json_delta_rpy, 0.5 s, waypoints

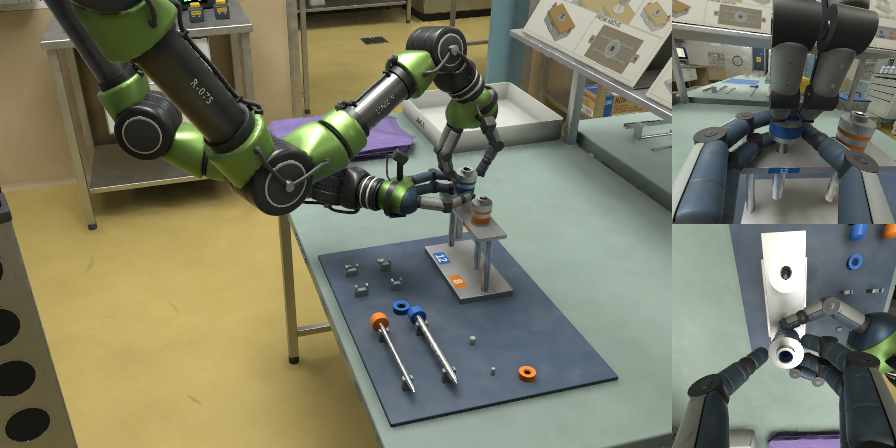R 669 -180 201, 0 0 -100, -97 24 -1, 35, tips 0 -26 145, 12 27 147, -12 26 147. L 662 -175 162, 93 -37 -1, -37 -93 0, 24, tips 0 25 145, 12 -21 146, -12 -11 146. Base. Camera -81 -1025 735, 43 75 -50, 86 -51 -2

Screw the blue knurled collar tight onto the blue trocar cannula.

{"right": {"position": {"x": 0.5, "y": -1.4, "z": -0.1}, "rotation": {"roll": 0.4, "pitch": 0.5, "yaw": -9.8}, "grip": 0.12, "thumb": {"thumb_x": 0.0, "thumb_y": 12.8, "thumb_z": -3.4}, "index": {"index_x": 0.0, "index_y": -11.6, "index_z": -2.6}, "middle": {"middle_x": 0.0, "middle_y": -12.5, "middle_z": -3.4}}, "left": {"position": {"x": -0.3, "y": 0.1, "z": 0.3}, "grip": 0.07, "thumb": {"thumb_x": 0.0, "thumb_y": -17.0, "thumb_z": -5.5}, "index": {"index_x": 0.0, "index_y": 14.2, "index_z": -5.2}, "middle": {"middle_x": 0.0, "middle_y": 12.3, "middle_z": -5.5}}}
